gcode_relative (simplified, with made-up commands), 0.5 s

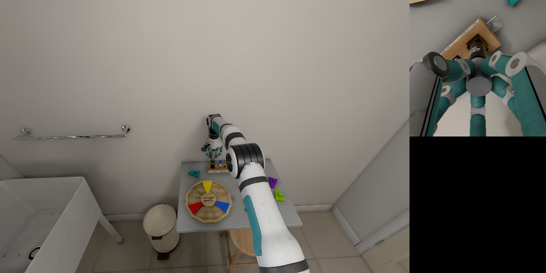R 780 126 920, 0 0 -100, 100 -4 0, 22, tips 0 -18 146, 18 -6 146, 12 16 146, -11 16 146, -17 -5 146. Base. Camera 31 187 1651, 79 -1 -61, -1 -100 0

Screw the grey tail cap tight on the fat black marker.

G91 G1 X-0.7 Y0.2 Z-0.1 A-0.3 B0.1 C-57.0 S7.4
M100 (index) 0.6 1.7 0.2
M100 (little) -0.3 -2.6 1.0
